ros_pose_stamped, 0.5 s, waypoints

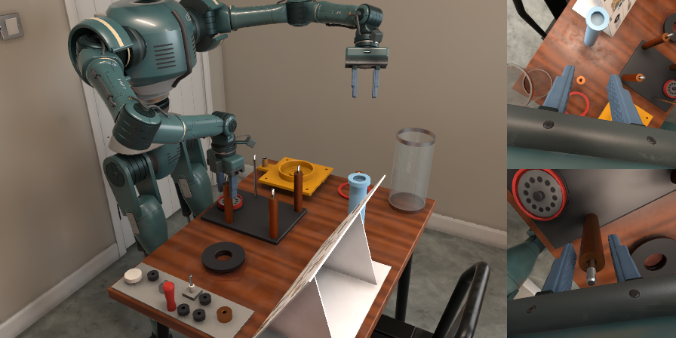R 329 -87 122, 0 0 -100, 97 -25 0, 41. L 627 167 381, 19 -46 -87, -93 -38 0, 41. Base. Camera 1029 -1023 818, -48 74 -47, 85 53 -4
right_pose: {position: {x: 0.3289, y: -0.0872, z: 0.1218}, orientation: {x: 0.791, y: 0.612, z: 0.000, w: 0.002}}
right_gripper: {position: 0.0405}
left_pose: {position: {x: 0.6267, y: 0.1672, z: 0.3813}, orientation: {x: 0.802, y: -0.539, z: 0.213, w: 0.143}}
left_gripper: {position: 0.0411}
base: {forward: 0.0000, left: 0.0000, turn_left: 0.000}

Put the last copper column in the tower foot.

right_pose: {position: {x: 0.3289, y: -0.0917, z: 0.1545}, orientation: {x: 0.795, y: 0.607, z: 0.000, w: 0.001}}
right_gripper: {position: 0.0413}
left_pose: {position: {x: 0.6272, y: 0.1677, z: 0.3455}, orientation: {x: 0.821, y: -0.517, z: 0.204, w: 0.129}}
